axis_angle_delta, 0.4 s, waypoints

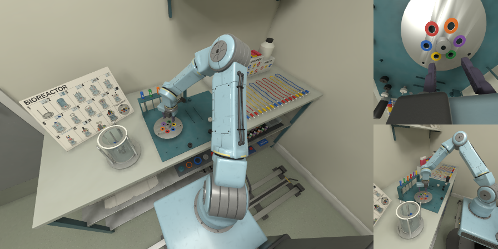R 536 -21 81, 1 0 -100, 82 57 1, 46. Base. Camera 8 151 710, 56 -28 -78, -45 -90 0

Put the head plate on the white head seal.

position: -1.1 1.3 -1.5; rotation: -0.05 -0.82 0.57 0.2
base: 0.0 0.0 0.0
